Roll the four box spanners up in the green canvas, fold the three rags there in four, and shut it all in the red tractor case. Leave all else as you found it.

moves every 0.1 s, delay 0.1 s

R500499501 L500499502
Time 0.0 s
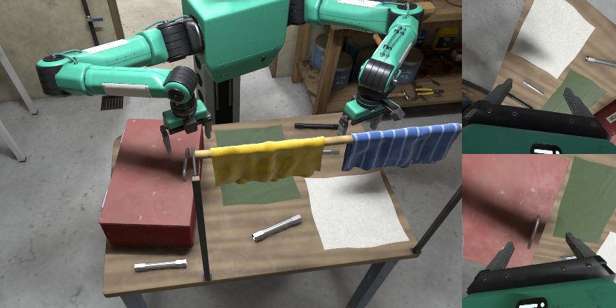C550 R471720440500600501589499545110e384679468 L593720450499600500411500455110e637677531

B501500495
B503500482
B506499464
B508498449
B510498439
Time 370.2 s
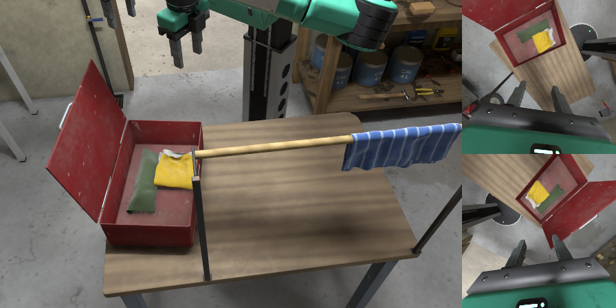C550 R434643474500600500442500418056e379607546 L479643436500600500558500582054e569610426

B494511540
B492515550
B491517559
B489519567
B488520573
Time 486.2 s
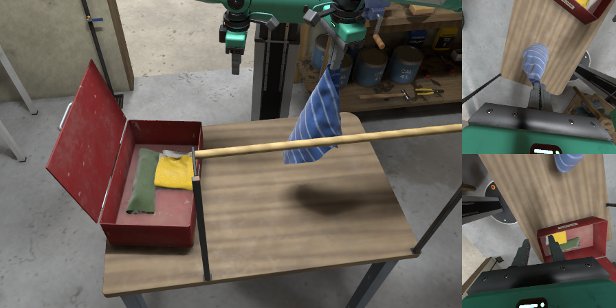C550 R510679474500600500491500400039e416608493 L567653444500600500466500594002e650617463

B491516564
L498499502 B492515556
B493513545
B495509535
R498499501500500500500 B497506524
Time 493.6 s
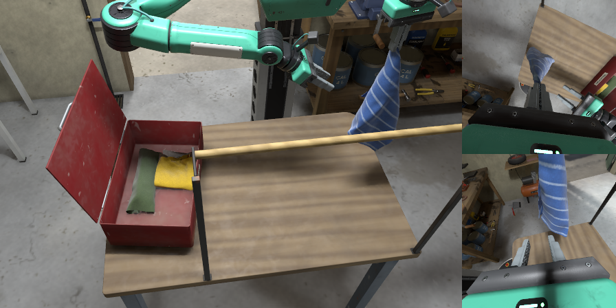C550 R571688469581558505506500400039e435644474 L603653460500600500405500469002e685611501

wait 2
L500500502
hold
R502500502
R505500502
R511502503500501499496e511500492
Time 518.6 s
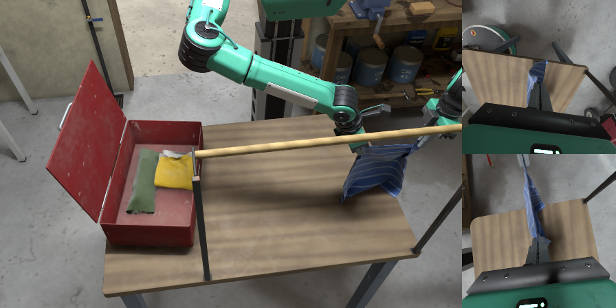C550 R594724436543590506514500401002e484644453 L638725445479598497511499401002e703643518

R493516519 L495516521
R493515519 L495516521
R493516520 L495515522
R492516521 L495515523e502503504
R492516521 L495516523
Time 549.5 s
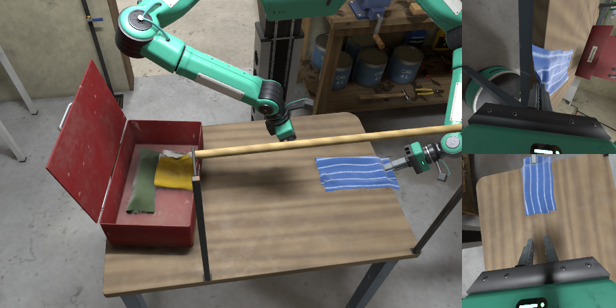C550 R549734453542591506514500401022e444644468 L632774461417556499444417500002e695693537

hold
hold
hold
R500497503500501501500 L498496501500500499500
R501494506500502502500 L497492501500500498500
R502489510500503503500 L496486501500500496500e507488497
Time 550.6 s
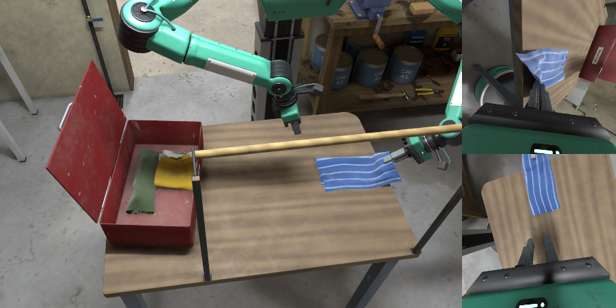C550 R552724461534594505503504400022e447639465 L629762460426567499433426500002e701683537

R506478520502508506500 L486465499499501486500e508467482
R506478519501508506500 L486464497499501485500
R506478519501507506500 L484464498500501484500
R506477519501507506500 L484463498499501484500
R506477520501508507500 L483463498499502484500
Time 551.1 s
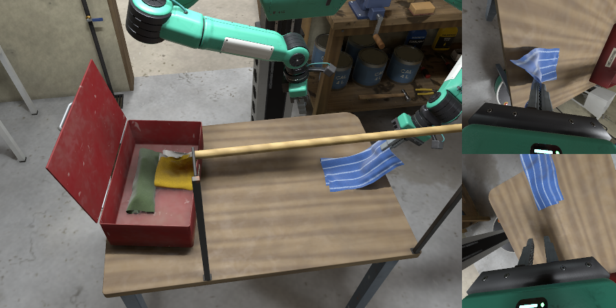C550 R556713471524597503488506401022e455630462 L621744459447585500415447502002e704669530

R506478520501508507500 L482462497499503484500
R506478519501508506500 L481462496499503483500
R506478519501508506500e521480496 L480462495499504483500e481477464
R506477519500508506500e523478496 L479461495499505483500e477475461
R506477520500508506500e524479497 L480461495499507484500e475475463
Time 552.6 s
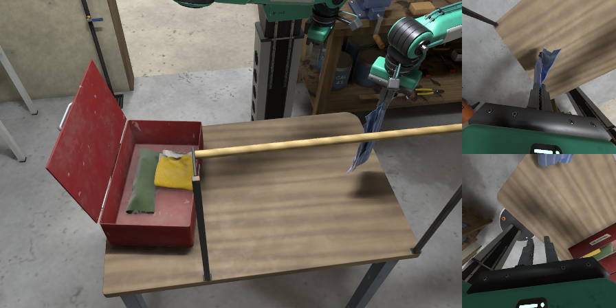C550 R564687492500600500456500410022e482606459 L603689448501600504419499559002e682636494

L496476495501512498500
L498483497501509498500
L499490499501506499500
hold
hold
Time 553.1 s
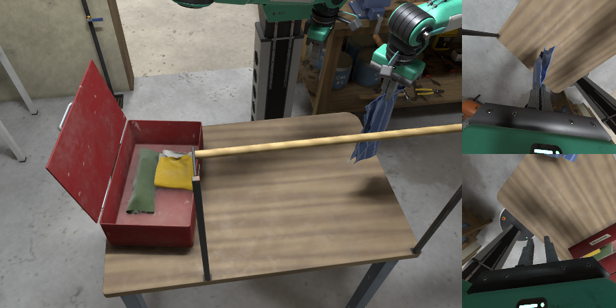C550 R564687492500600500456500410022e482606459 L601679445505600505431500572002e677630492

hold
hold
hold
R500500502
hold
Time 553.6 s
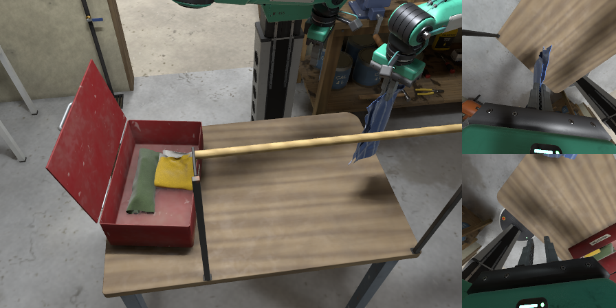C550 R564687492500600500456500410022e482606459 L601679445505600505431500572002e677630491

hold
hold
hold
hold
hold
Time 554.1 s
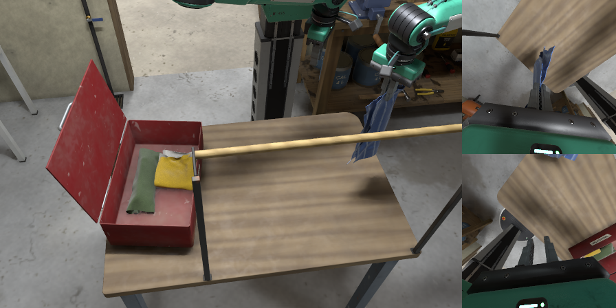C550 R564687492500600500456500410022e482606459 L601679445505600505430500572002e677630491

hold
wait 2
B501498494
B502496484
L498499501 B504493473
B505489461
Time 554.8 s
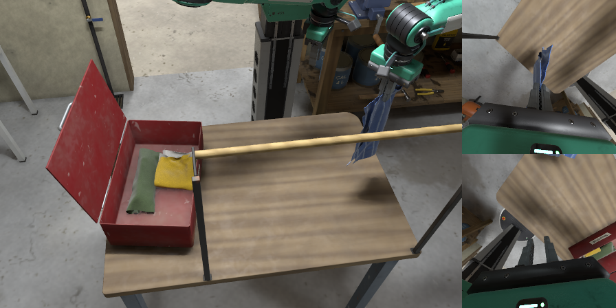C550 R562687492500600500454500411022e479606460 L599679444504600505432499573002e675630488

B506486450
B507484441
R498499502 B509481434
B509479428
B509479423
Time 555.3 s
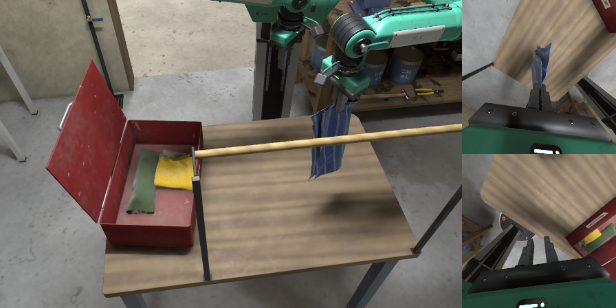C550 R538687487500600500438500421022e450606472 L564679434505600504447500585002e648630463

B510478420
B510477419
B510478421
B509479424
B509480428
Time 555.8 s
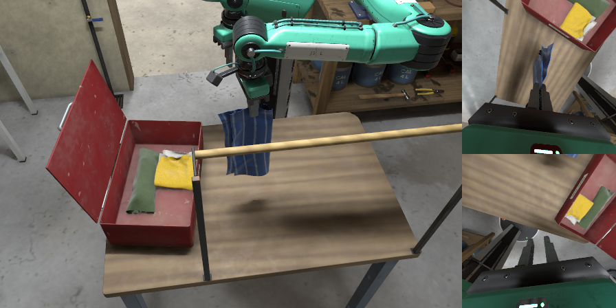C550 R500687490500600500418500442022e413606500 L511679431507600502474500596002e600630435

B508482435
B507484443
B506486452
B505490462
B503493474
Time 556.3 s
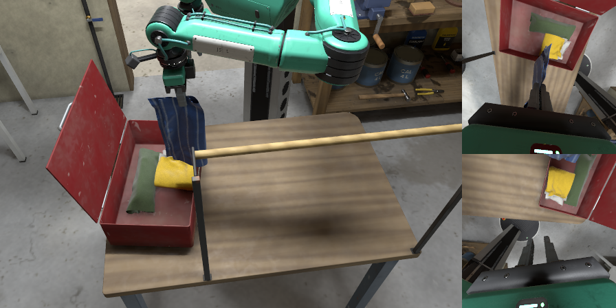C550 R472687500500600500407500463022e390606530 L469679440507600501496500600002e557630424

B502496486
hold
hold
hold
hold
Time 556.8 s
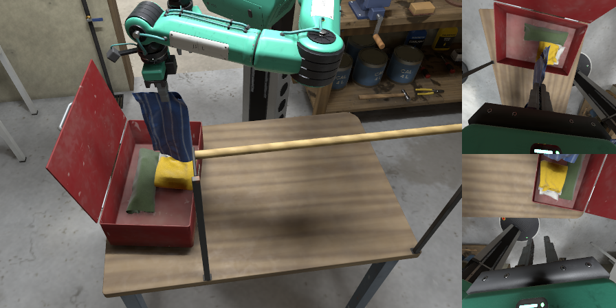C550 R467687503500600500405500467022e385606537 L461679443507600500501500600002e547630423

hold
hold
hold
hold
hold
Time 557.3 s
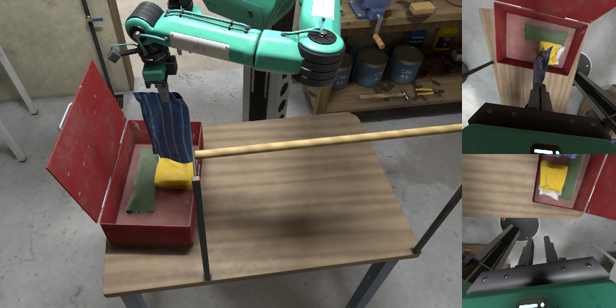C550 R467687503500600500406500467022e385606537 L461679443507600500501500600002e547630423

hold
hold
hold
hold
hold
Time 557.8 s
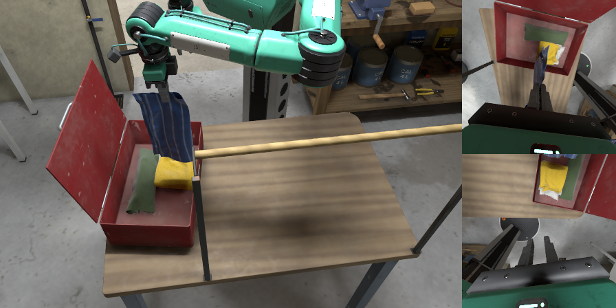C550 R467687503500600500406500467022e385606537 L461679443507600500501500600002e547630423

hold
hold
hold
hold
hold
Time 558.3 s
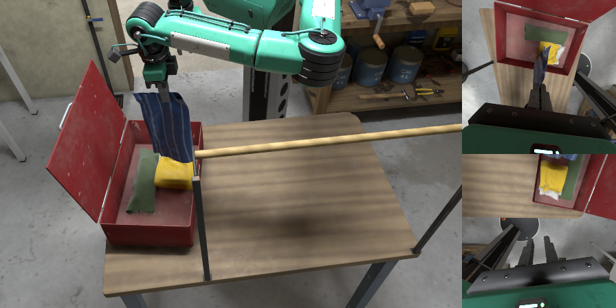C550 R467687503500600500406500467022e385606537 L461679443507600500501500600002e547630423

hold
L500503500
L499508499
L498516497
L497523496500501501500
L497530494
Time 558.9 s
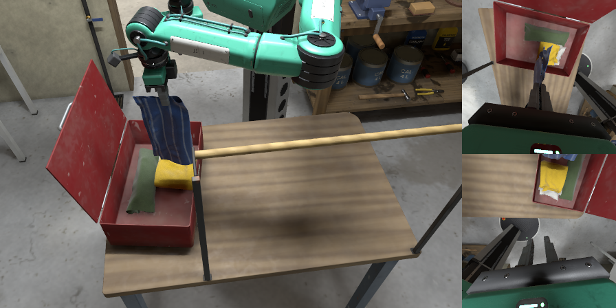C550 R467687503500600500406500467022e385606537 L460683442507600500501500600002e547632423

L497532493499501501500
L497532493
L498530494e499513500
L499528494
L500524493
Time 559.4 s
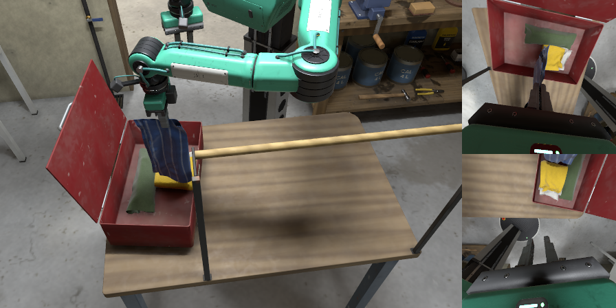C550 R467687503500600500406500467022e385607537 L459700439506600500503500600002e547640422

L500521492
L501521491
L500517489
L500515488
L500514486
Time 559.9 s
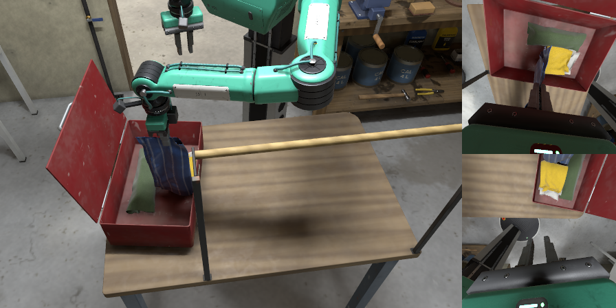C550 R467687503500600500406500467022e385607537 L458711434506600500503500600002e547646423

L500513486
L500513485
L500512485
L500512485e496505502
L500512485e497503502
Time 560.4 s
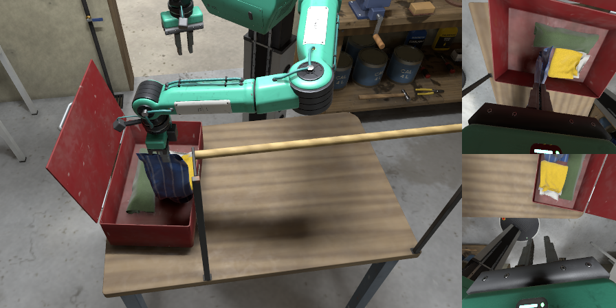C550 R467687503500600500406500467022e385607537 L458719426506600500503500600002e547650423

L500512485
L500513485
L500512485
L500512486
L500513486
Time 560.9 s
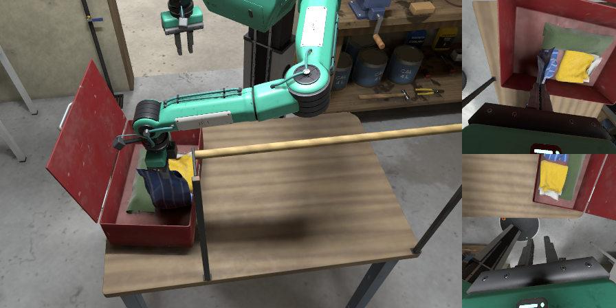C550 R467687503500600500406500467022e385606537 L458727417506600500503500600002e546652424

L500513486
L500513486
L500513485
L500513485
L500512486
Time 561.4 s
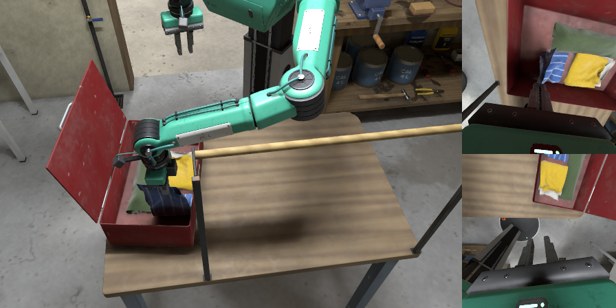C550 R467687503500600500406500467022e385606537 L458734408506600500503500600002e544656425

L500512487
L500512488
L500509490
L500506493
L500503497
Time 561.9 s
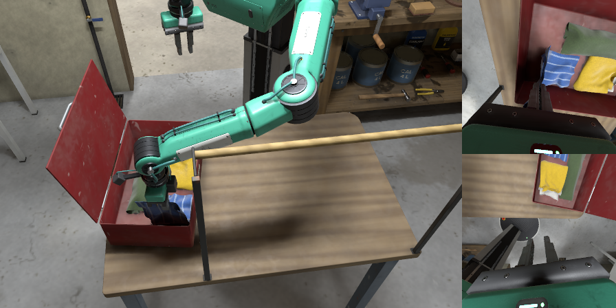C550 R467687503500600500406500467022e386606537 L458741401506600500503500600002e541660426

L500501500
hold
hold
L501499501
hold
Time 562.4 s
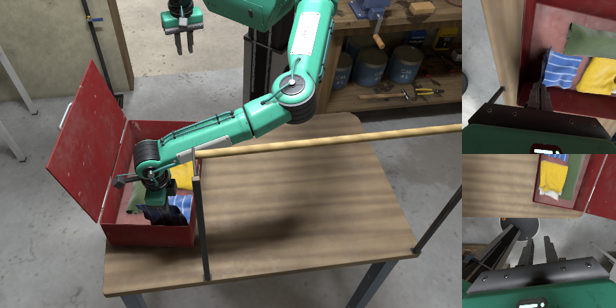C550 R467687503500600500406500467022e386606537 L457743400506600500503500600002e540661427

hold
hold
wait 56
L500500503
L500501505499500500500
L501504508497500500500
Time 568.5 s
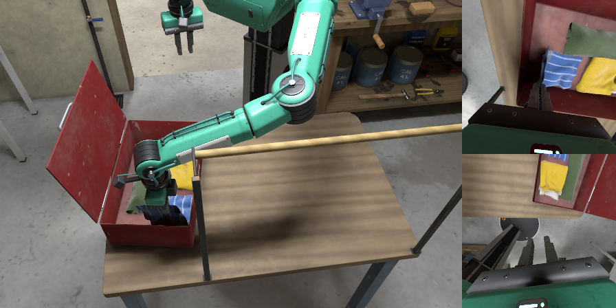C550 R467687503500600500406500467022e385606537 L457743400506600499503500600002e540661427

L502505511496501501500e502499499
L502507513496501500500
L501507514495500500500
L501508516495500500500
L502507516494500500500
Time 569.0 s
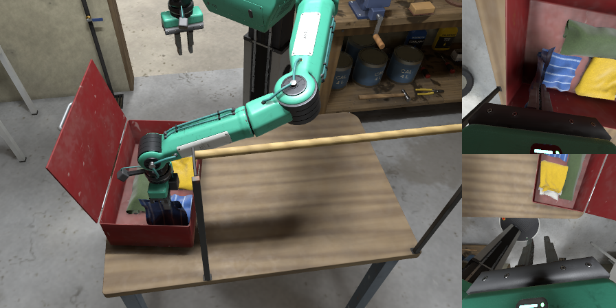C550 R467687503500600500406500467022e385606537 L458747406505600492503508600002e542661426

L502508516494501499500
L501508516494501499500
L501508516494500499500
L501508515493500499500
L501509514493501499500
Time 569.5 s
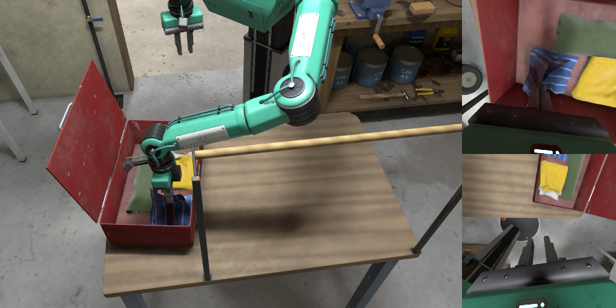C550 R467687503500600500406500467022e385606537 L458751414507598481504519598002e542662427

L501510513492501499500
L501511513492501499500
L501510512492501499500
L502511510493500499500
L501511510493500499500
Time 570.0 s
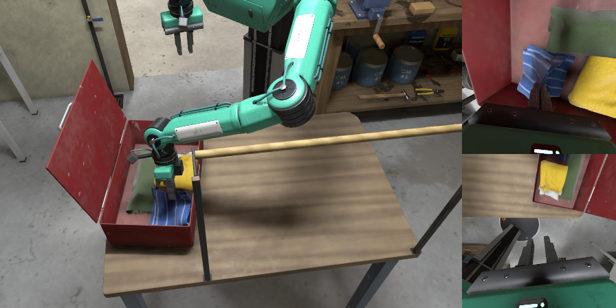C550 R467687503500600500406500467022e385606537 L459757420508594467506532594002e539665428

L501512509493501498500e487505506
L501511507493501498500
L501511506493501499500
L501511506493501499500
L501509505495501499500
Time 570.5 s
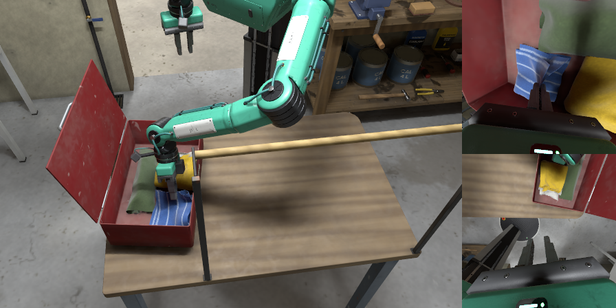C550 R467687503500600500406500467022e385606537 L459764424510589456508543590002e533668431

L500507504496500499500
L501504502
L501502501498500500500
hold
hold
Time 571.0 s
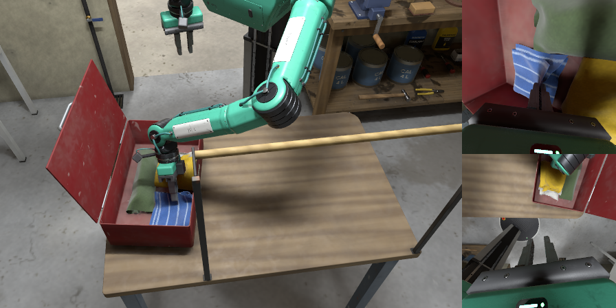C550 R467687503500600500406500467022e385606537 L459767425511587451509548587002e531671433

hold
hold
L500499501
hold
L500499501
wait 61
L500501502499500500500
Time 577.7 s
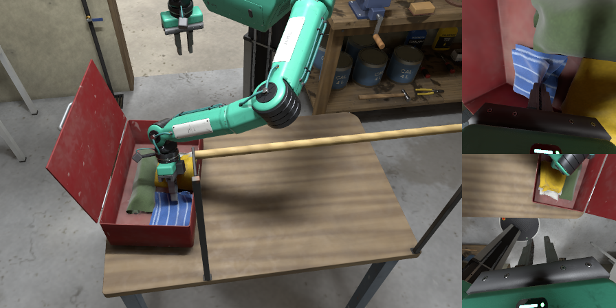C550 R467687503500600500406500467022e385606537 L459767425511587451509548587002e531671433

L500502504498500500500
L501503505
L501502504500500500510
L501501503501500500507
L502499503502500500514
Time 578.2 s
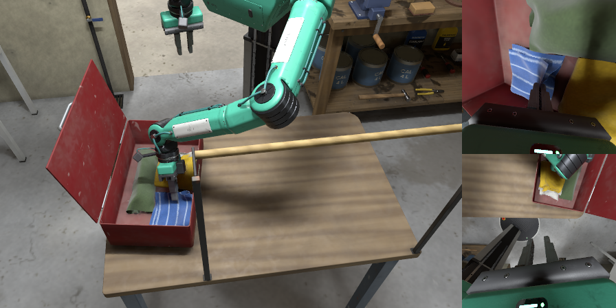C550 R467687503500600500406500467022e385606537 L459769427511586450509549587002e530673434

L503499503503500500500
L503499504504499500500
L503499505505499500500
L503499506506499500500
L503500507507499500500
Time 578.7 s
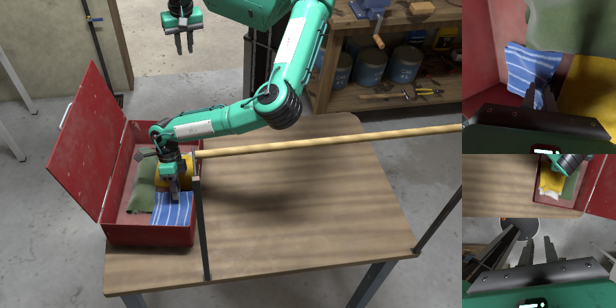C550 R467687503500600500406500467022e385606537 L460769429511589456508543590016e532673433

L504500508507499500500
L504499507507499500500
L504499507507499500500
L504497506505500500500
L504495505503500500500
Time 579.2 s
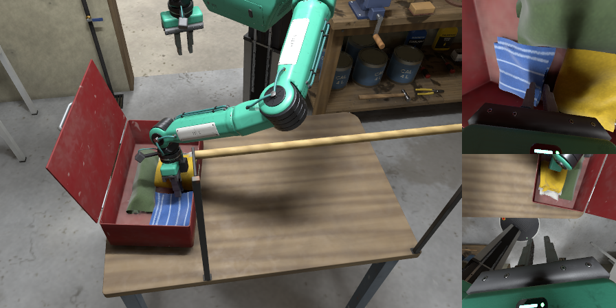C550 R467687503500600500406500467022e385606537 L462769432512594468507531595016e535673432

L502496503
L501498502501500499500
hold
L500499501500500500500
Le497498500
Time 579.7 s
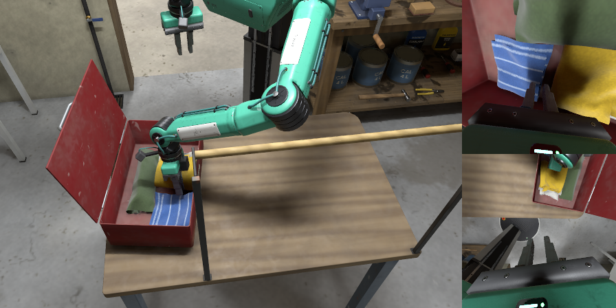C550 R467687503500600500406500467022e385606537 L462768433513595471507529596016e536672431

L501499501
hold
hold
L500496501
L500493502501500500500
L500488504502499500500
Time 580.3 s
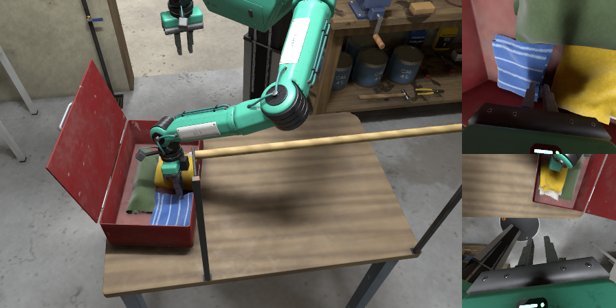C550 R467687503500600500406500467022e385606537 L462767433513595470507529595016e536671431

L500483505504499500500
L499477503506499501500
L497473500507499502500
L496469497508499502500
L495467496509499503500e508484493
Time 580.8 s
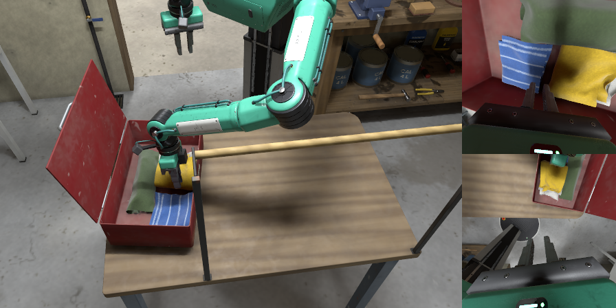C550 R467687503500600500406500467022e385606537 L462759434512597477505522597016e539667429

L494467494509499503500
L493468492509499503500
L493469490509500502500
L494473491508500502500
L495481494505500502500
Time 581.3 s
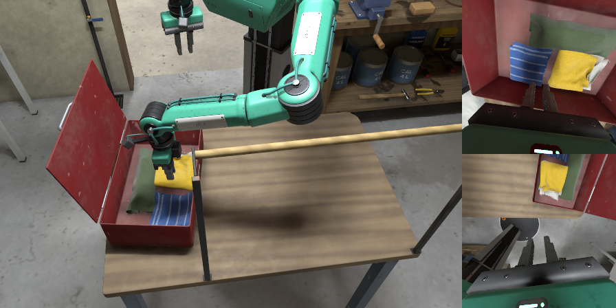C550 R467687503500600500406500467022e385606537 L458741430507600495503505600016e543660426

L497489496502499501500
L499494498501500500500
hold
L500499502500500500500
hold
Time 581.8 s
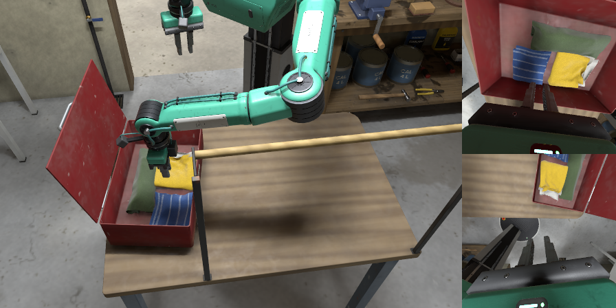C550 R467687503500600500406500467022e385606537 L456735427505600500503500600016e544658425

R500499501 L501499502
R496497500 L504496503500500501500
R489495498500501500500 L509492505500500502500
R480491495500503500500 L517488508500499502500
R471487493500504500500 L525486512500498503504e527490494
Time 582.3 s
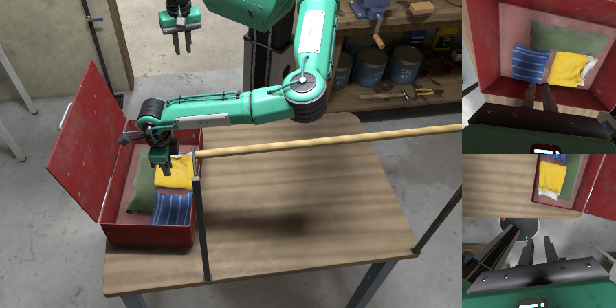C550 R465686502500600500405500468022e384606539 L458734428504600500503500600016e546658425

R462483491500504500500 L534489514500497503500e535493495
R457481489500505500500 L542494515500496502508e540498497
R455480488500506500500 L547500515500495501500e543500499
R456481487500506500500 L549504515500495500512e543500501
R455483484499505499500 L549506515501495500500e544500503
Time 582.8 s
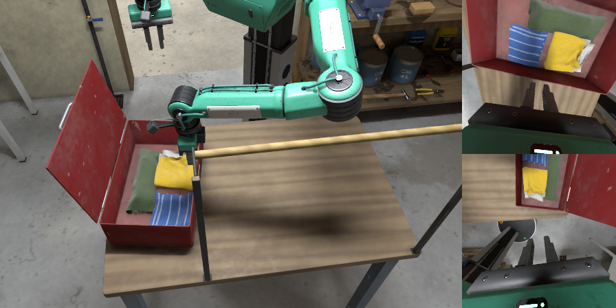C550 R445678496501600500403501476022e375606555 L476730435500600499497501600022e566655422

R456486483500505498500 L549507515501495499504
R458490480500506496500 L550507515500494499500
R459494476500506494500 L549506515500494500503
R461497473500506492500e496511501 L549507515500494500500
R461498472500506492500 L549507515500495499504
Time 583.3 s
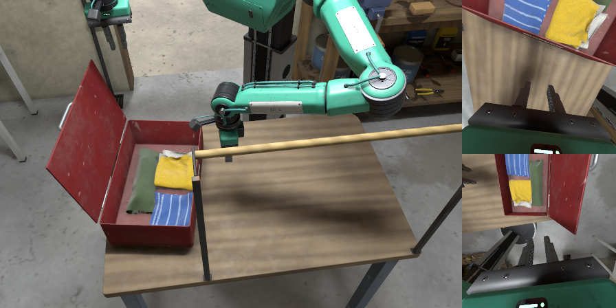C550 R421671486507600500401507486022e370610565 L503733443499600500486500599035e591655426

R461499472500506492500 L545506514500495499500
R461500472500506491500 L540505512501495500500
R462500472500505491500 L529503509
R463501472500505490500 L519502506500498500500
R470504472501504489500 L509501504
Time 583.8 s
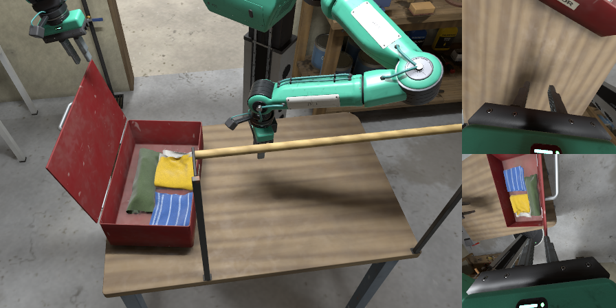C550 R400671470524597500403524497022e369617562 L524736449500600500478500598039e612653435

R477508473501503488500
R485512473500502486500
R491515473499501485500
R495517474499500484500
R497517474499500484500
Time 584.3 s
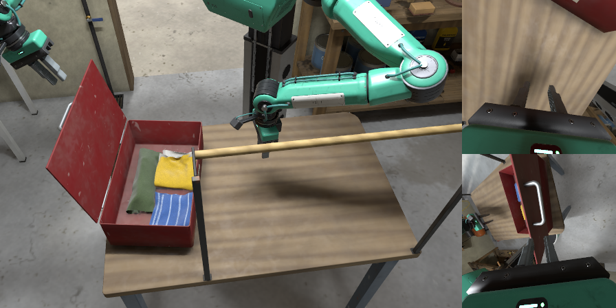C550 R388677455547588499412547502022e373627548 L527737450500600500477500597039e614653436

R496517474499500484500
R496515476499500485500
R497513481499500487500
R499509487499500491500
R500504493499501495500
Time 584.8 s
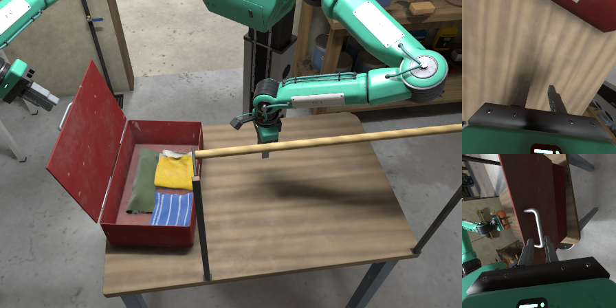C550 R386686442570572499428570502022e386640528 L526737450500600500477500597039e614653436

R502501499500501498500
hold
R501499504
hold
hold
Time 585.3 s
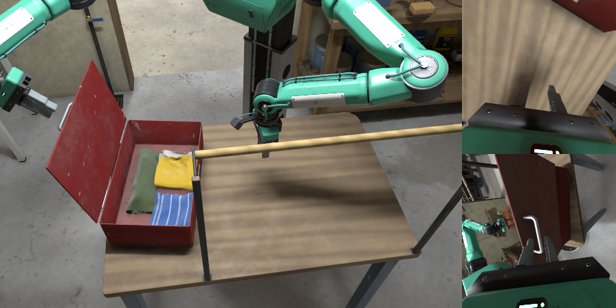C550 R385687439573568498432573502022e393643520 L527737450500600500477500597039e614653436

hold
hold
R505502504
R508505503
R512508503
